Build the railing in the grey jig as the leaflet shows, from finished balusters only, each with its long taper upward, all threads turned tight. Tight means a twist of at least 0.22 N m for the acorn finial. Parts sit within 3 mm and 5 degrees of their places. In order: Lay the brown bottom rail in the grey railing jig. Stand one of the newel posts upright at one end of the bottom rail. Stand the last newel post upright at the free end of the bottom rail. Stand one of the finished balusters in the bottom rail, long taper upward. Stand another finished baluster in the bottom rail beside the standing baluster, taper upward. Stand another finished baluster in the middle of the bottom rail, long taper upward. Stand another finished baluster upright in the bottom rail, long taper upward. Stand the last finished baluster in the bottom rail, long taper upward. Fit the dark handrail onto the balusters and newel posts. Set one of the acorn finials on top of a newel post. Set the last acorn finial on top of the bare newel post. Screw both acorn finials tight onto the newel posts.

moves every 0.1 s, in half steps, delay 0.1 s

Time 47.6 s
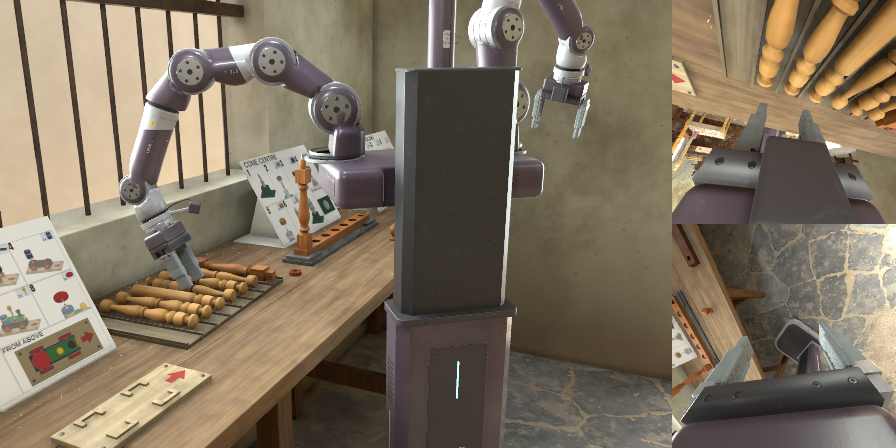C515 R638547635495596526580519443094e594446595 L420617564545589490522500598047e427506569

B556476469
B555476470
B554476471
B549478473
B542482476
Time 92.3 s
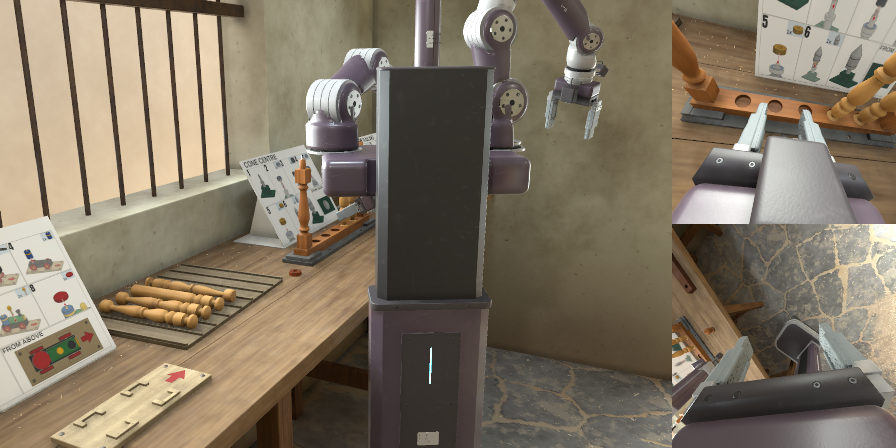C515 R645547631500597526569519431094e594446601 L504615693423552537542497591046e540518659

L445512373494450483500
L442512376497450486500
L438512377497448489500
L437512385499448490500
L433512386497448492500
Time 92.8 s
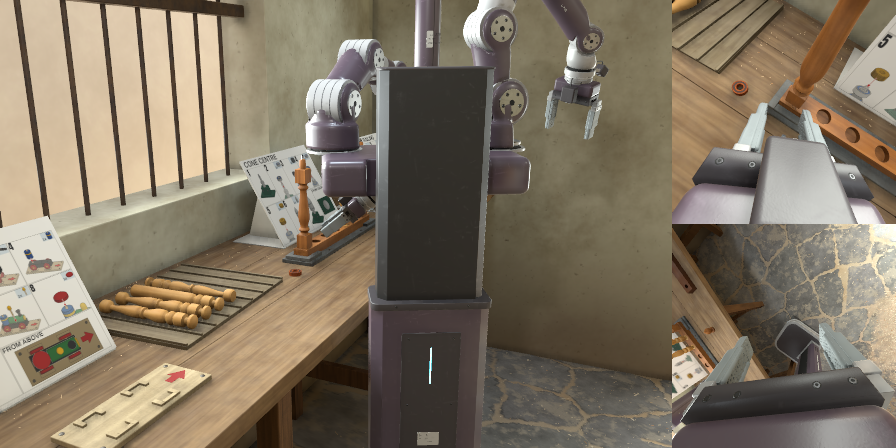C515 R645547631500596526569519431094e594446601 L489619659423564499497498600046e533513659

L431512385499448493500
L433512386500446494500
L436512389500442494500
L440510393501440496500
L441506400501438499500
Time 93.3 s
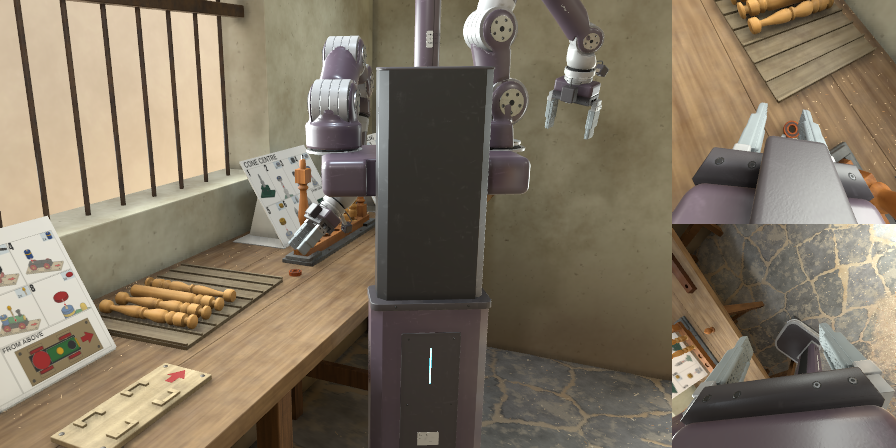C515 R645547631500596526569519431094e595446601 L471622628438569462448500586046e509515665

L446502413503438500500
L450498425504438504500
L450494437504436507500
L447488451506436508500
L447484462507438510500
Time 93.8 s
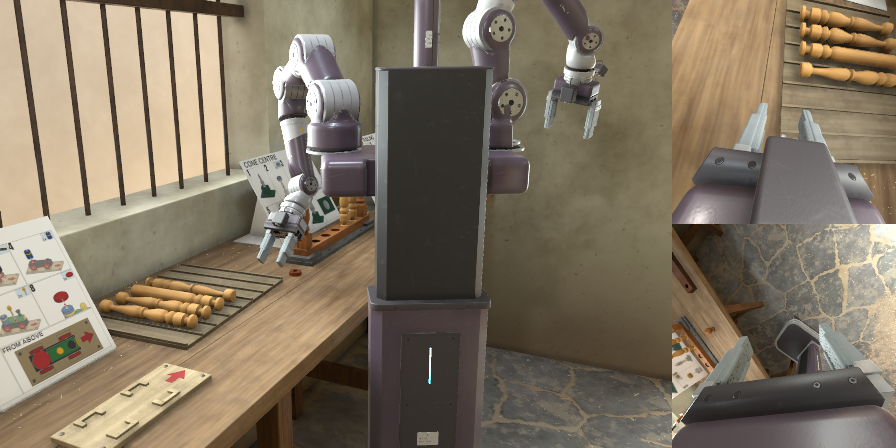C515 R645547631500596526569519431094e595446601 L456623606469570436409497541046e467515657

L449482469510438510500
L449482478514438511497
L448484485520440511500
L446490492526444511500
L442496499533448515500
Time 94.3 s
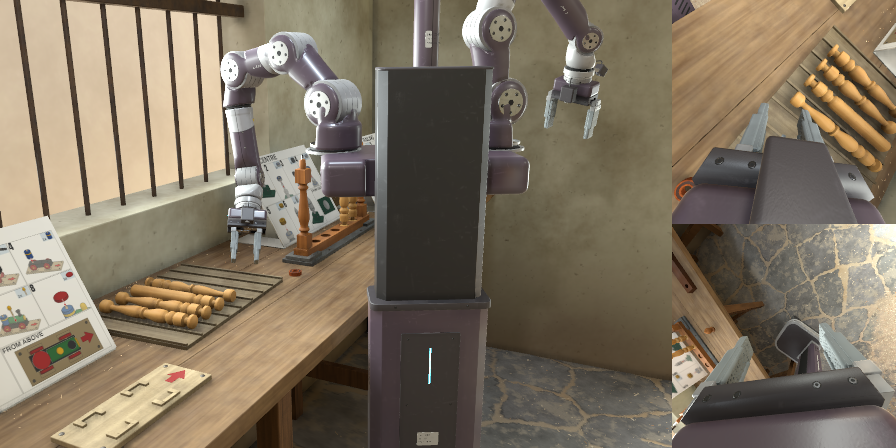C515 R645547631500596526570519431094e595446601 L441619599502578437402488482043e441505635

L439502505536454521500
L435506506538460527500
L428508508541464532500
L425510505541468538500
L427512506543472542500
